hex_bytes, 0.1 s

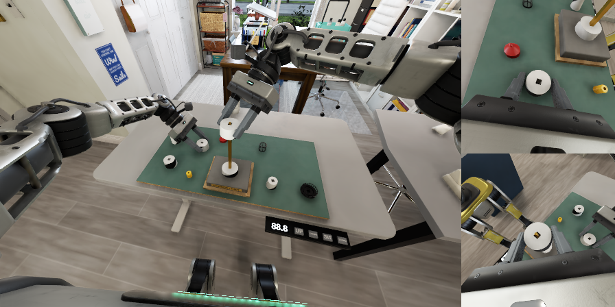R -2 244 298, -54 71 -46, -65 0 76, 51. L -113 439 433, 67 71 -23, -32 0 -95, 51. Base. Head 4 49. Camera 471, 0 75 66, 100 0 0

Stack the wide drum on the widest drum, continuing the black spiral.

76580089580080080091A8007FF8068008008008D7800800800800800
